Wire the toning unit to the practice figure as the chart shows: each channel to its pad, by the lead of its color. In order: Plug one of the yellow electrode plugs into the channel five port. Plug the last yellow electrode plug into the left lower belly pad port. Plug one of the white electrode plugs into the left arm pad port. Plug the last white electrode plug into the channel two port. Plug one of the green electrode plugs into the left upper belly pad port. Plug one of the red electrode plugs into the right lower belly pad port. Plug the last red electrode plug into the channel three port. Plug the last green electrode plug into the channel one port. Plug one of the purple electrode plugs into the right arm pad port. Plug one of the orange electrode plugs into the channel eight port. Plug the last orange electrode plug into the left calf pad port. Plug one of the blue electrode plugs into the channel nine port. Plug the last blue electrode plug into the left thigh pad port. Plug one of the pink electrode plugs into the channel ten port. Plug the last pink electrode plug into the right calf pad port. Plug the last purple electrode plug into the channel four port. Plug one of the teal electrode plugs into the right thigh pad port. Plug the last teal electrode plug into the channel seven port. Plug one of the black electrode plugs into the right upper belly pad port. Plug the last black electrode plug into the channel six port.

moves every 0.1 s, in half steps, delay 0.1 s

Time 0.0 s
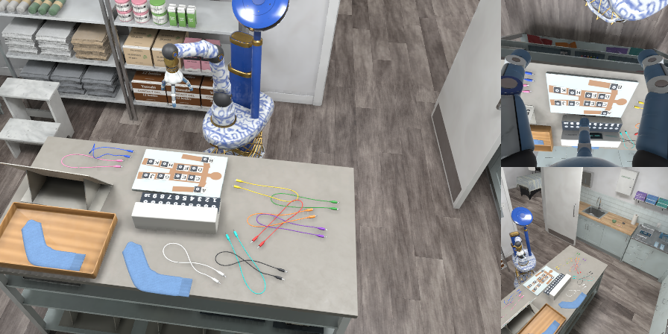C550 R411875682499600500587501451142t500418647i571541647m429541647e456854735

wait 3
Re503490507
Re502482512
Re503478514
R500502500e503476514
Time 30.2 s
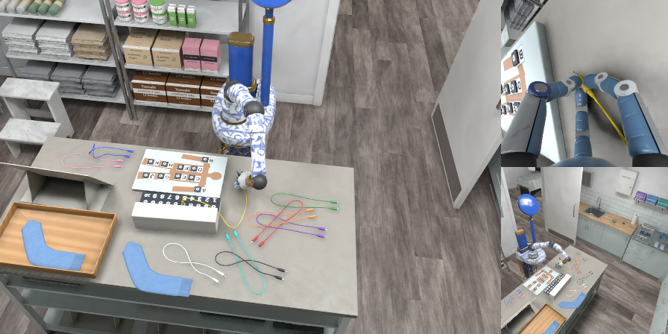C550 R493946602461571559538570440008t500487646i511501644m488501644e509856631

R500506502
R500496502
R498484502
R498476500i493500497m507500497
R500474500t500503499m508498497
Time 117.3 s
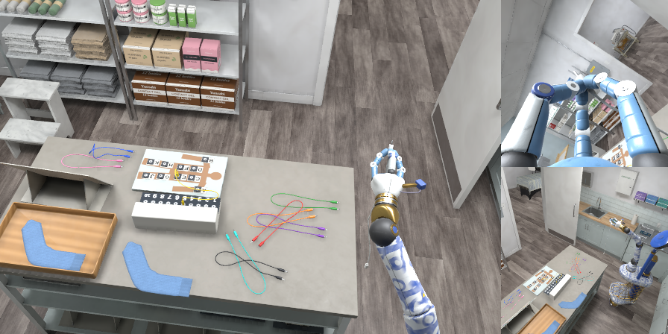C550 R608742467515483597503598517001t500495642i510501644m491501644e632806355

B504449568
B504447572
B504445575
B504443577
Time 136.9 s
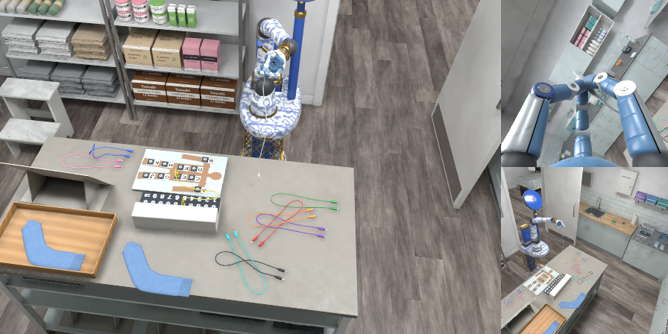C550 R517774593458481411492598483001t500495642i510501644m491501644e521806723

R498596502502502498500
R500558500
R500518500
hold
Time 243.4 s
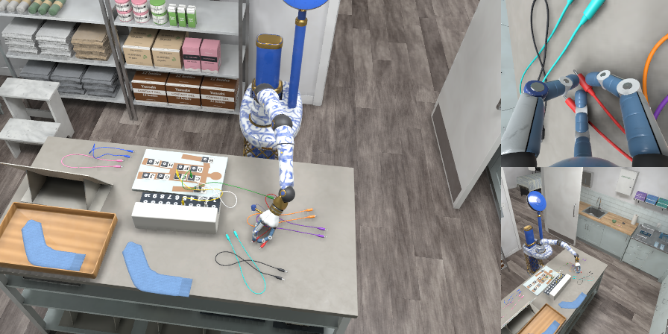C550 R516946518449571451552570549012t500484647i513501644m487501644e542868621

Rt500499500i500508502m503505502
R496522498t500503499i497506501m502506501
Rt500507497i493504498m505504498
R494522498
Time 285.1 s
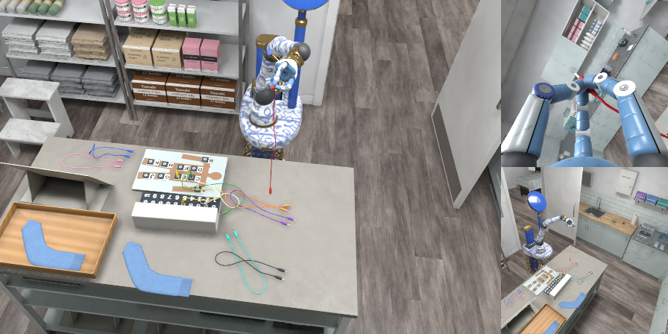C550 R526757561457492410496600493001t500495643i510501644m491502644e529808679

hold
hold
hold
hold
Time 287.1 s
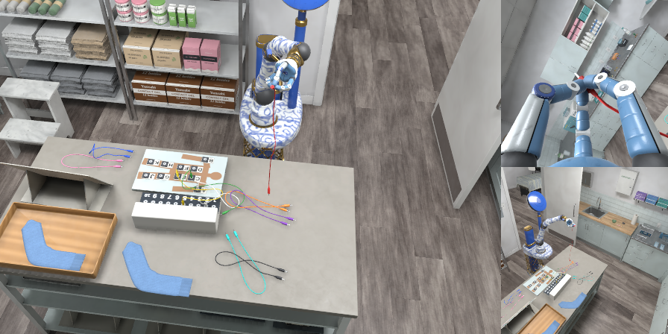C550 R526758563458492410496600493001t500495643i510501644m491502644e528807684

R503510542506492498500
R503510540506492498500
R503510542506490498500
R503510542508490497500
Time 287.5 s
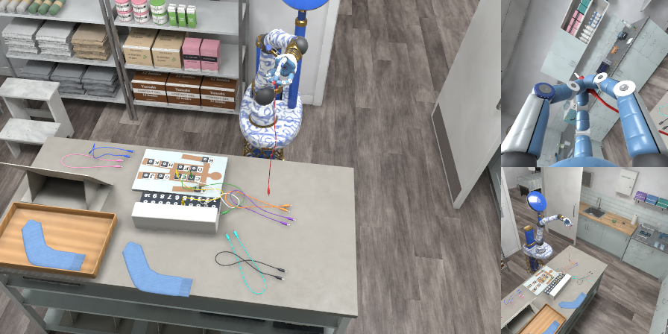C550 R527760572463496407498600496001t500495643i510501644m491502644e524806696

R501508540508490497500
R501508540508488497500
R501508542510488497500
R501508542510488497500
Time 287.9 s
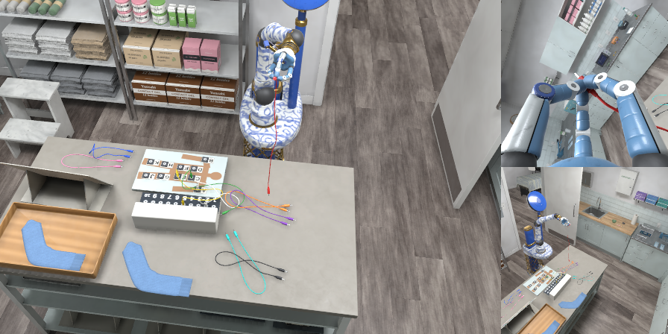C550 R528763581471501404500600501001t500495643i510501644m491502644e521806706

R503510540508490497500
R501510540506492498500
R503510540506492498500
R503510542506494500500
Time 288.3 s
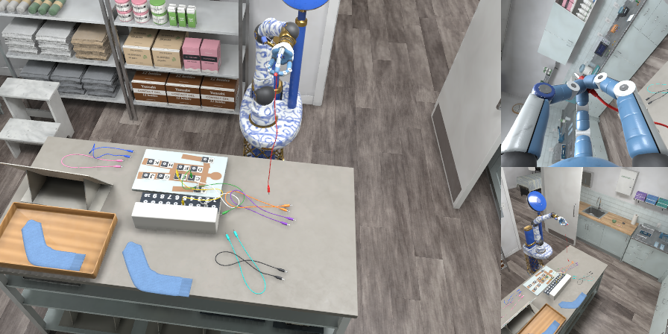C550 R529765590478506403501600506001t500495643i510501644m491502644e517807715

R503514538504496500500
R502532524
R501554508
R498570500
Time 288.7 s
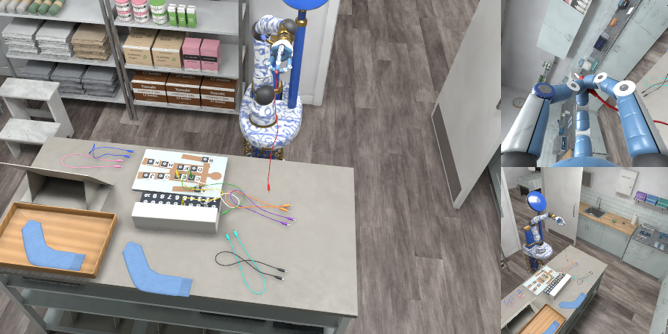C550 R530771597481508402501600508001t500495643i510501644m490502644e515809723

R498578500
R498580500
R500572500
R500544500
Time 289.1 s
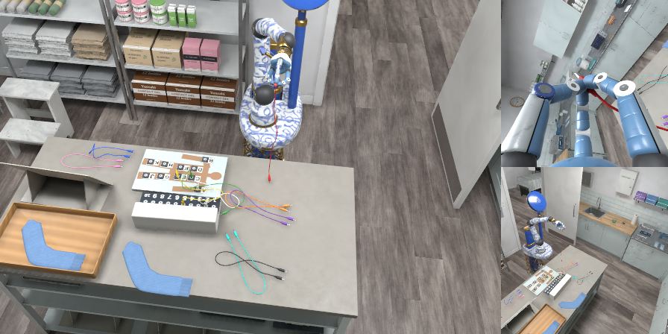C550 R529788597481508402501600508001t500495643i510501644m490502644e516811730

R500514500
hold
hold
R500500500502500500500
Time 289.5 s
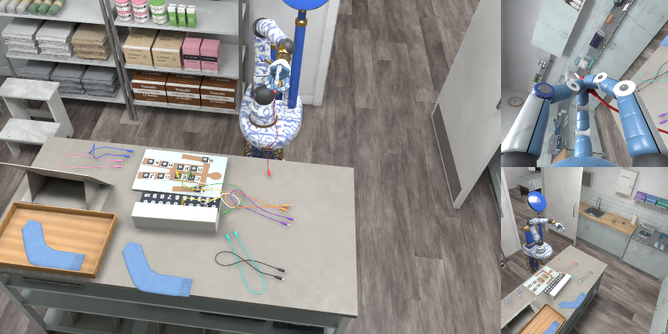C550 R529792597481508402501600508001t500495643i510501644m490502644e516811731

hold
hold
hold
hold
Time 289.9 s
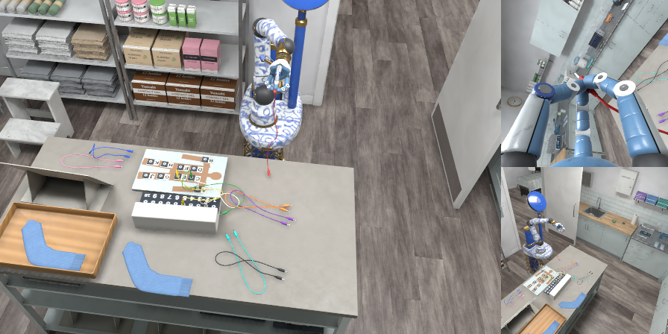C550 R529792597481509402501600509001t500495643i510501644m490502644e516811731

hold
hold
hold
hold
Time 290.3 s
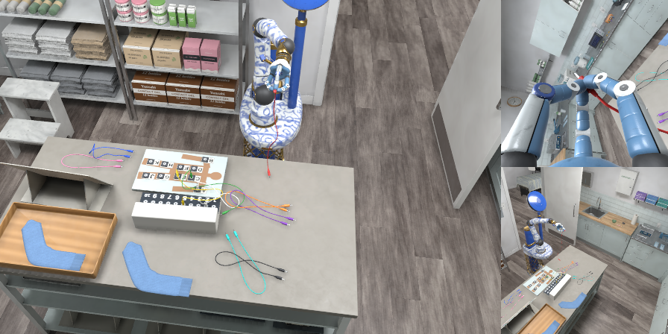C550 R529792597481509402501600509001t500495643i510501644m490502644e516811731

hold
hold
hold
hold
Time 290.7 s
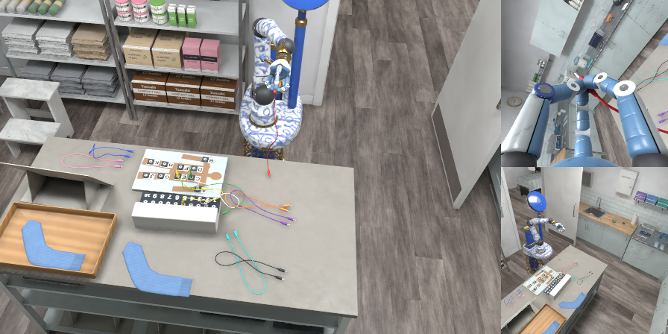C550 R529792597481509402501600509001t500495643i510501644m490502644e516811731

hold
hold
R462504507497506492500
R423512512496514480500
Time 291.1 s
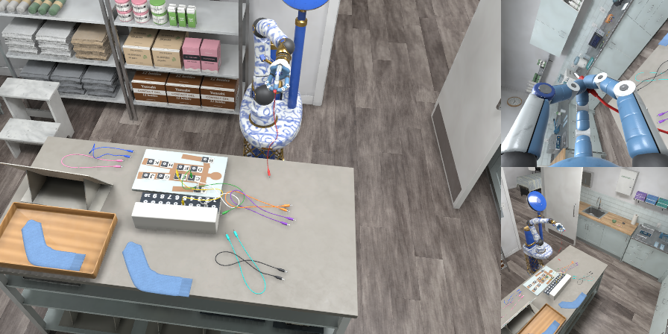C550 R529792597481509402502600509001t500495643i510501644m490502644e516812732

R405532518497518464500
R405554518498520450500
R413568517497520444500
R423576516497520442500
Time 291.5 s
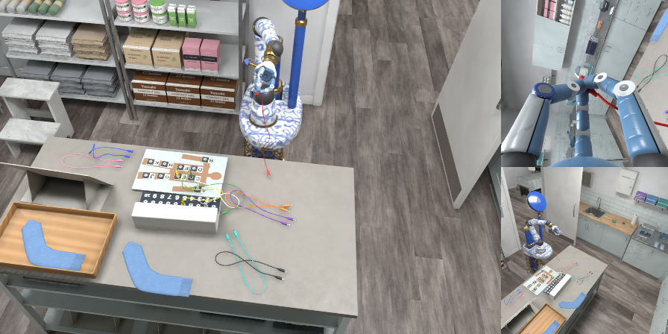C550 R508802601471514405533594504001t500495643i510501644m491502644e517815738

R431578514495522442500
R435576513493524442500
R439572513493524442500
R441568511493526444500
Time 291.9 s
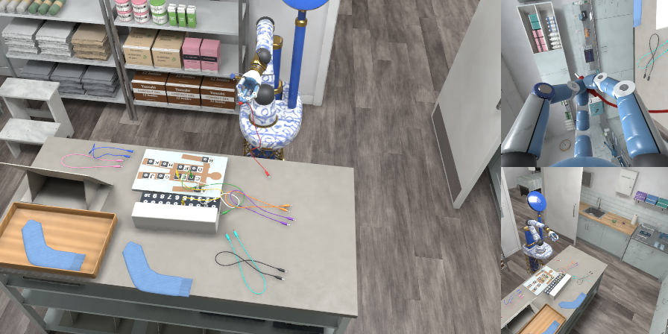C550 R492819604465523409571570491001t500495643i510501644m491502644e522816741

R443568511492528447500
R445568511490530447500
R445566511488532449500
R445566511488534451500
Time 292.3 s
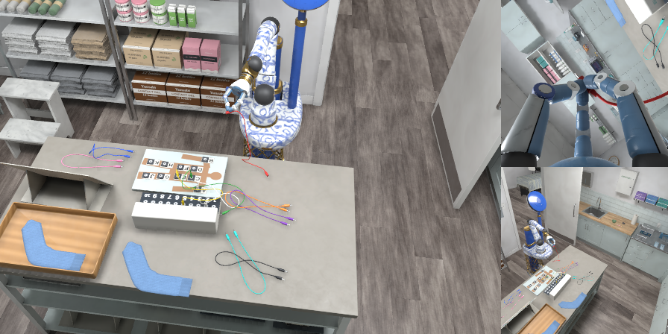C550 R480835607458532415589534469001t500495643i510501644m491502644e529814737

R445564511488536451500
R445564511486538453500
R445566511484540455500
R445568511484542457500
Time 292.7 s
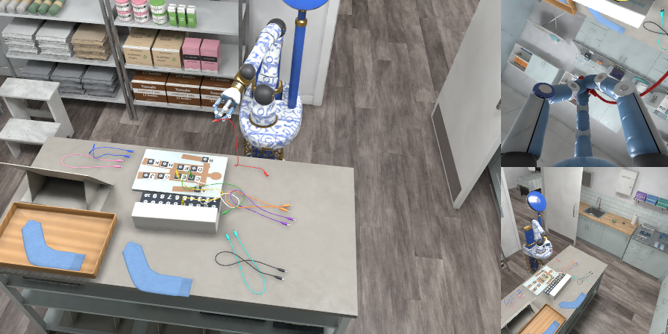C550 R467850609449540424582496443001t500495643i510501644m491502644e536811726

R443568511484542457500
R443568511483542459500
R443570511481544461500
R441570511479546462500
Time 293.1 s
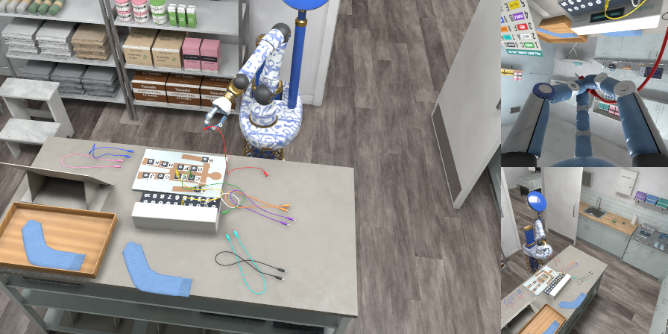C550 R454865612441549436554464423001t500495643i510501644m491502644e539808709

R443566513477542460500
R447560514474536458500
R451554512472532458500
R453552510470532458500
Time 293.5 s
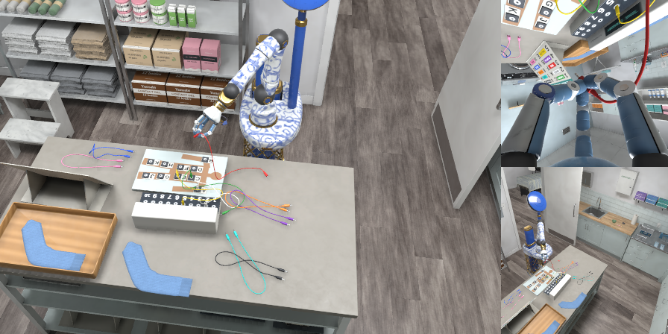C550 R442880615440557444514439422001t500495643i510501644m491502644e529806699

R449560510471536460500
R443568513473540464500
R443574513479540470500e417508471
R447576512484538473500e417514469
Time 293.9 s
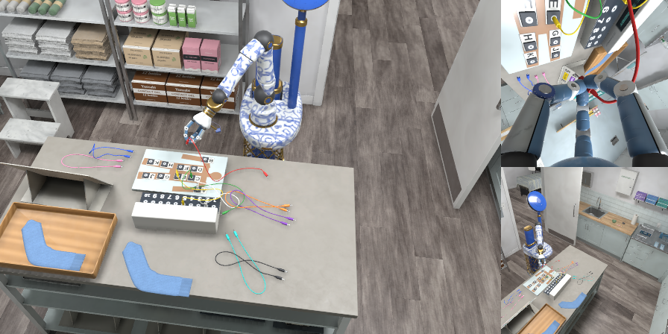C550 R430895617443563447473425440001t500495643i510501644m491502644e511807693

R453586512488534475500e413520469
R461600509490528479500
R471600508493518487500
R486588505498508494500
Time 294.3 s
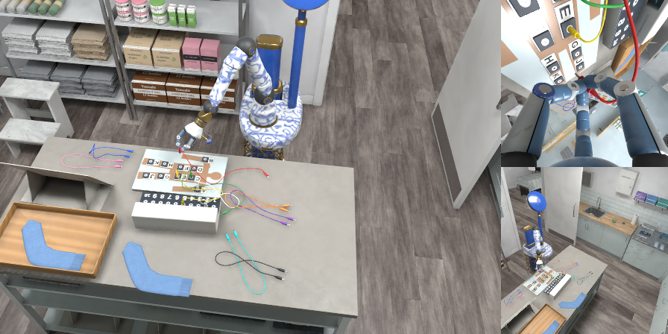C550 R420915619443568455447427456001t500495643i510501644m491502644e490813686

R496570502
R500552500
R502532500
R502512500
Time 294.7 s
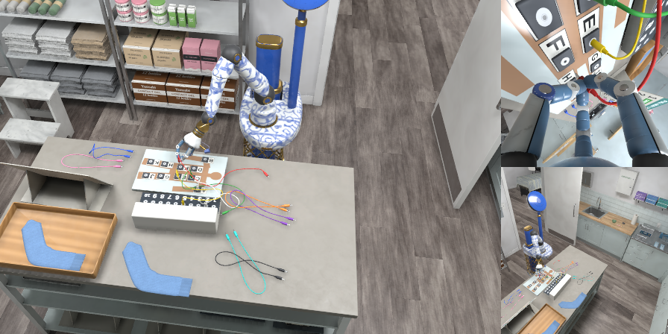C550 R419930620443569456445428458001t500495643i510501644m491502644e480819683

hold
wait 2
R500500500
R500502500
R502506500498502500500
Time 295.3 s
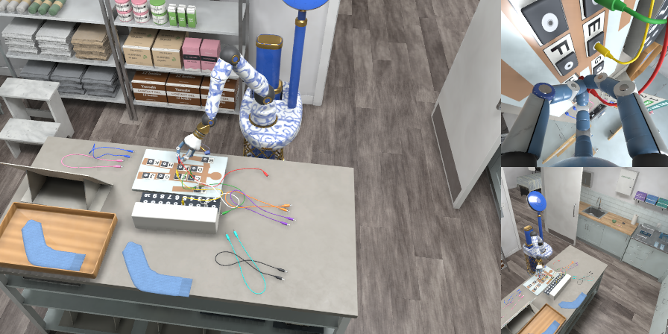C550 R419931619443569456446428458001t500495643i510501644m491502644e479819683

R502508500
R502508500498502500500
R502508500
R500506500
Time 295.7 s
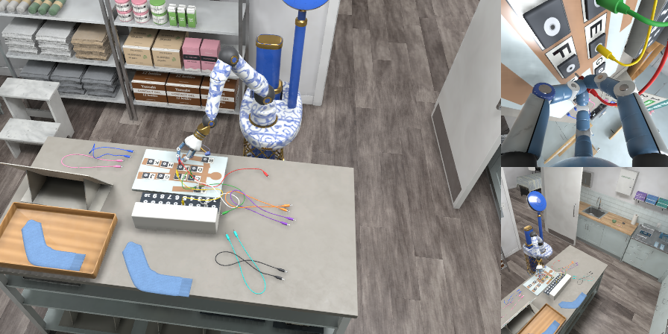C550 R419932619442568455445427460001t500495643i510501644m491502644e478820682

R500504500
R500504502
hold
R500502500
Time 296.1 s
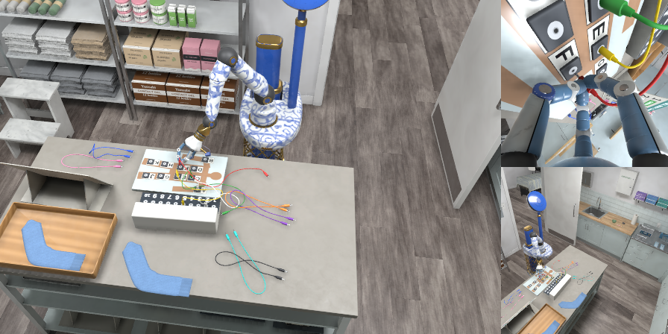C550 R419933620442568455445427460001t500495643i510501644m491502644e477821682

hold
hold
R500502500
hold
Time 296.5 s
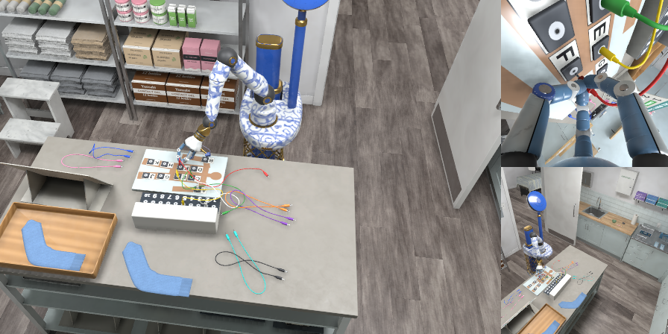C550 R419934620442568455445427460001t500495643i510501644m491502644e476821682

R500502500
hold
R500502500
hold
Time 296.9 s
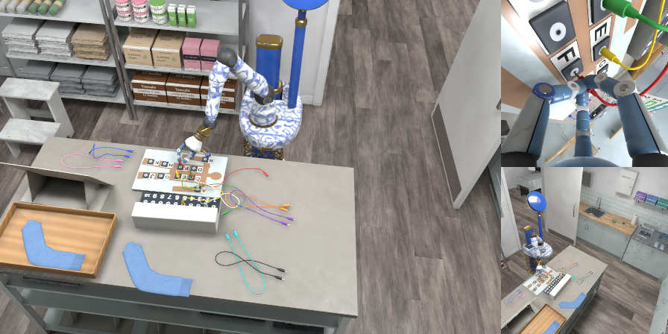C550 R419934620442568455445427460001t500495643i510501644m491502644e476821682

hold
R500502500
hold
hold
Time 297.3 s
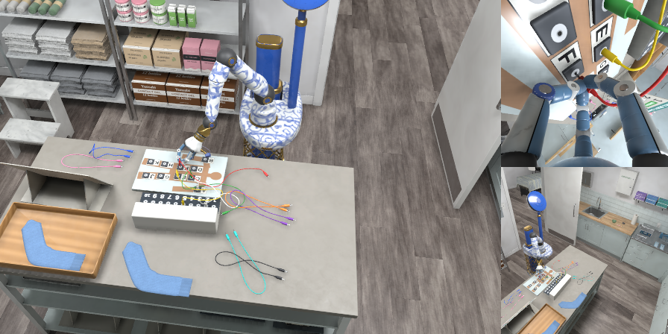C550 R419935619442568455445427460001t500495643i510501644m491502644e476822682

R500502500
hold
R500500500
hold
hold
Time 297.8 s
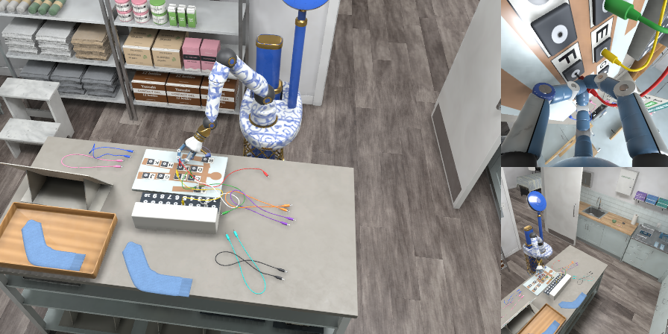C550 R419935619442568455445427460001t500495643i510501644m491502644e476822682

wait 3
Rt500517488i472489478m527488478
R500506502t500518487i471488476m528487476
R502510502
R500512502m529487476
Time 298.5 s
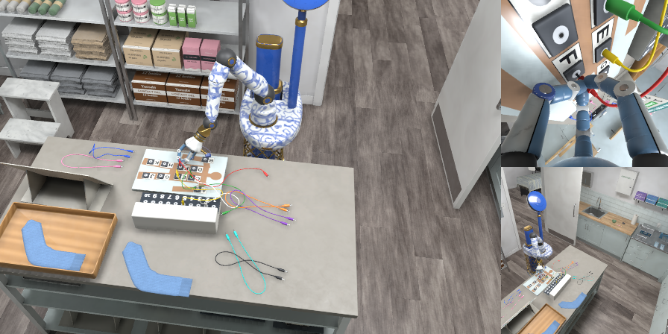C550 R419936620442568455445427460000t500496642i510501644m490502644e475822682

R500514500
R502516500
R502514502
R502514502
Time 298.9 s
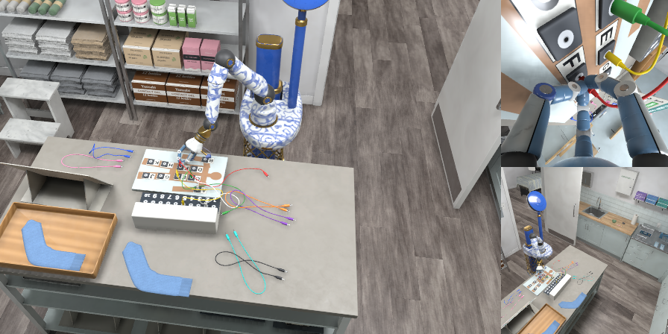C550 R419937620442568455446426460000t500497641i510502644m491503644e473823681

R502516502
R502518502t500515489
R502518502
hold
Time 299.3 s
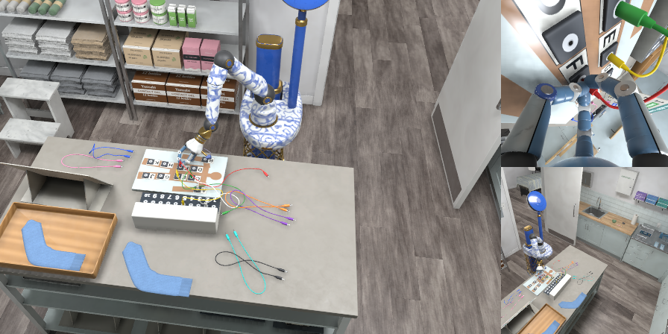C550 R420939620441567455446426460000t500499640i511502644m491505644e472824681

hold
hold
hold
R502508502i471487476m527483476
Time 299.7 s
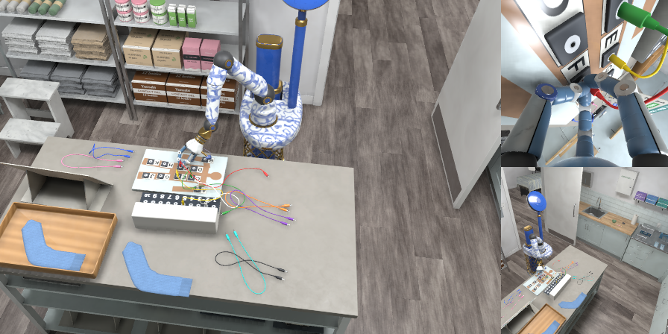C550 R420939620442567455446426460000t500500640i511501644m492506644e472825681

R502504502t500506495i478491484m520487484
R502496500t500493502i493500496m505496496
R502488500504498498500t500483506i504506502m494503502
R502482500504498498500t500485506i506507503m493505503
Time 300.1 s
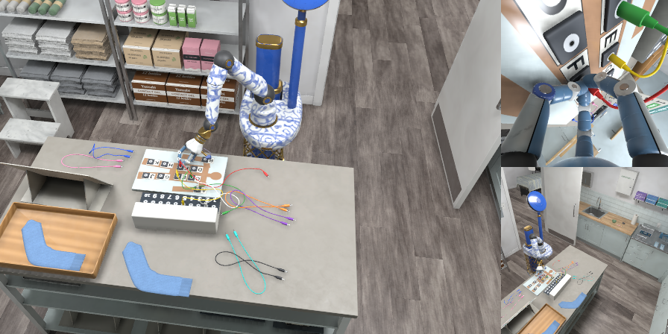C550 R420938620443569455445427459003t500492642i511501644m491504644e474823681

R500478498502498498500t500489504i505507503m493505503
R498480498504498498500i503505501
R498480498
R500488498
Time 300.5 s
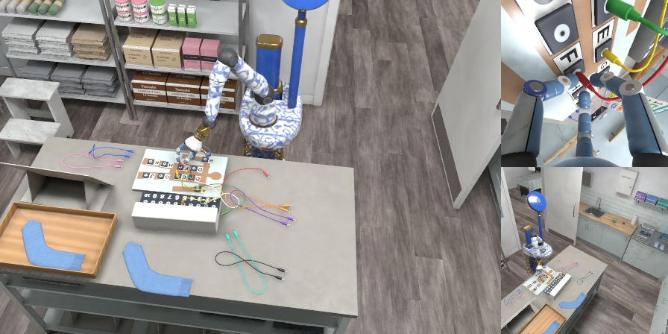C550 R420934620444570456445429457020t500482646i516509646m484509647e478820682

hold
hold
Rt500503500i498499500m503499500
Rt500505500i496498500m505497500
hold
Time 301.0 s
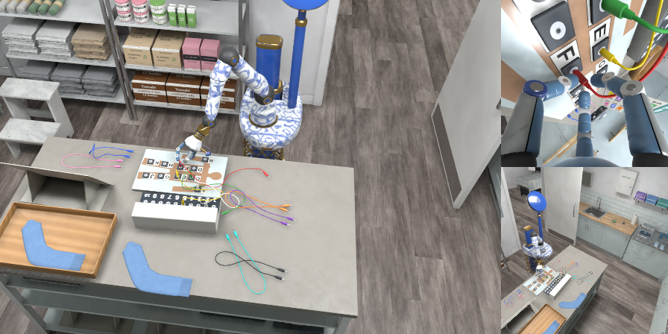C550 R420933620444570456445429457016t500484646i515508646m486508647e479820682

Rt500505500i496498500m505497500
Rt500505500i496498500m505497500
Rt500505500i496498500m505497500
Rt500505500i496498500m505497499
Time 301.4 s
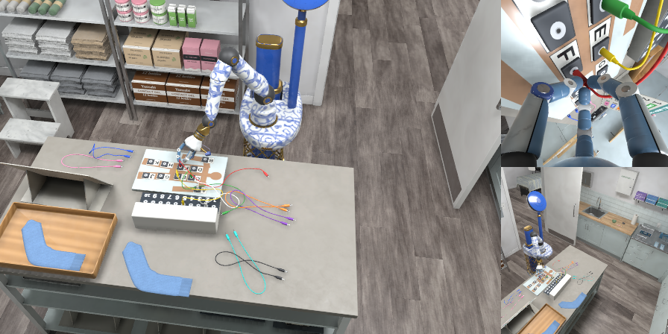C550 R420933620444570456445429457005t500490647i510506647m491505647e479820682

Rt500505500i498499500m501500499
Rt500502499i496498498m506497497
Rt500512492i483490488m519489487
Rt500507495i488493493m513492492
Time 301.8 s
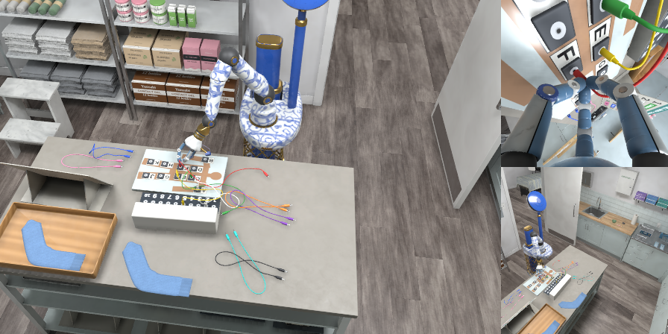C550 R420933620444570456445429457000t500494646i508504646m494504646e479820682

Rt500506497i492495495m510494494
Rt500506497i491495495m511494494
Rt500508496i490495494m512493493
Ri488494493m513492492
Rt500509495m514492491
Rt500510495i486493492m516491490
Rt500504498i494497497m508495496
Rt500501499i497499498m505498497
Rt500501499m505498498
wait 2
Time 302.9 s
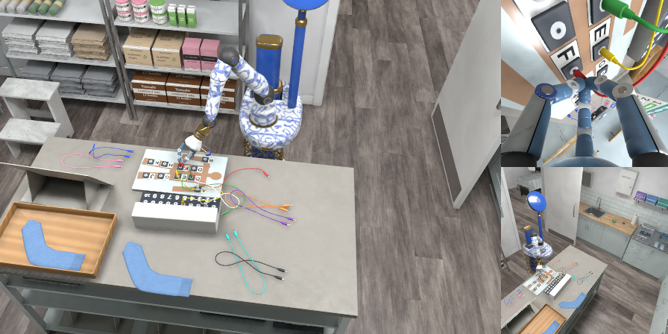C550 R420933620444570456445429457000t500493646i508504646m494504647e479820682

Ri496498499
R498500498
R498504500
R500508500
R500510500m504498497
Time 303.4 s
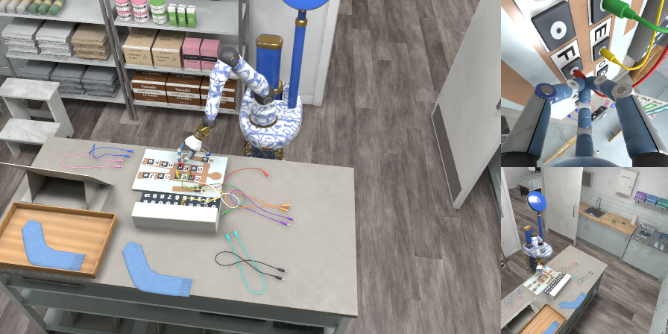C550 R420933620444570456445429457000t500493646i508504647m494504647e478820682

R502514500
R502516502m505496497
R502518502t500504498i493495496m508493495
R502520502m509492495
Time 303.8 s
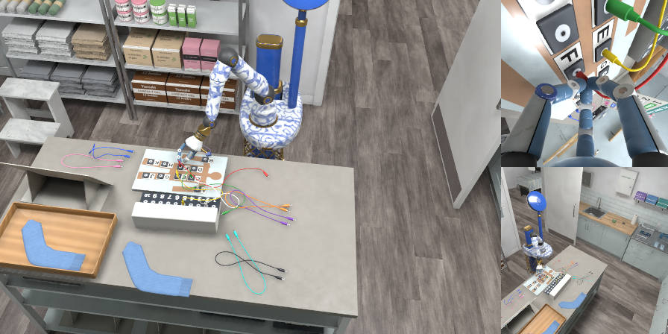C550 R420935620443569456445428457002t500495645i509508648m493508647e477821682

R502520500t500503499i492493495
hold
Rt500502499i490493494m511492494
R500502500t500501500i494498497m507496496
